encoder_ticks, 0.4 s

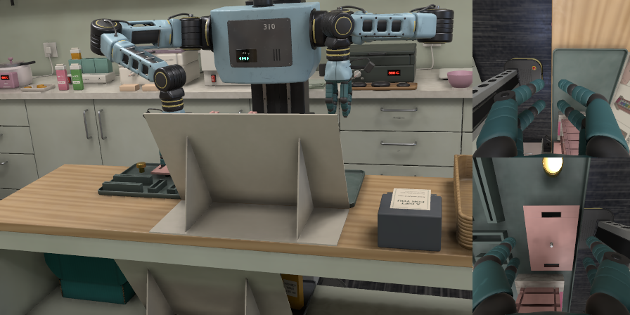R joints 100 51 -116 120 -94 71 68, 396 -177 59, 0 0 -100, -100 -1 0, 103, tips 18 -60 131, 19 60 131, -19 60 131, -19 -60 131. L joints 87 82 -79 137 -84 96 56, 334 270 176, 0 0 -100, 100 0 0, 19, tips 19 18 131, 19 -18 131, -19 -17 131, -19 17 131. Torso joints 732. Base. Camera 1896 513 555, -90 -31 -30, -30 95 -7
3184,2630,727,3415,978,2857,2821,103,18,-60,131,19,60,131,-19,60,131,-19,-60,131,3043,2976,1148,3608,1089,3140,2681,19,19,18,131,19,-18,131,-19,-17,131,-19,17,131,732,0,0,2048

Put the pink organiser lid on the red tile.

3147,2612,714,3387,946,2827,2828,104,18,-60,131,19,60,131,-19,60,131,-19,-61,131,3043,2976,1148,3608,1089,3140,2681,20,19,18,131,19,-18,131,-19,-17,131,-19,17,131,732,0,0,2048
